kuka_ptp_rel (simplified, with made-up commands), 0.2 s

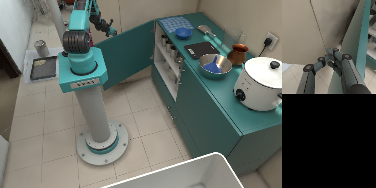R joints -71 62 107 20 -31 118, 301 539 232, 49 53 -70, 73 -68 0, 0, tips 0 -7 122, 19 1 122, 0 5 124, -19 1 123. Camera 92 -972 1093, 19 65 -73, 96 -29 -1

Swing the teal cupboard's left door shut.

PTP_REL {A1 2.88, A2 -0.65, A3 7.04, A4 1.46, A5 -7.21, A6 2.14}
GRIP(0.3)
